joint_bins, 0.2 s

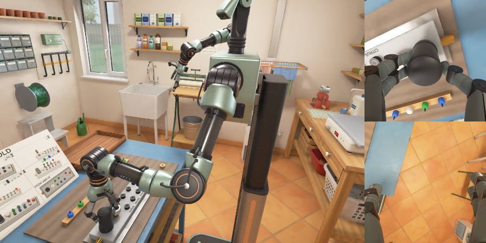R joints 1 119 137 -95 61 -59, 433 -369 444, 41 -15 -90, 32 -90 29, 126, tips 0 -75 146, 12 74 147, -12 74 147. L joints 4 35 95 36 -98 -113, 435 424 121, 0 0 -100, 44 90 0, 41, tips 0 30 145, 12 -28 146, -12 -29 146. Torso joints 907. Base. Camera 14 901 745, 25 -89 -39, -96 -28 3

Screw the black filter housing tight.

128 127 128 128 129 128 255 128 128 128 128 128 128 128 128 128 128 127 129 125 127 44 53 128 128 128 128 128 128 128 128 128 128 128 128 128
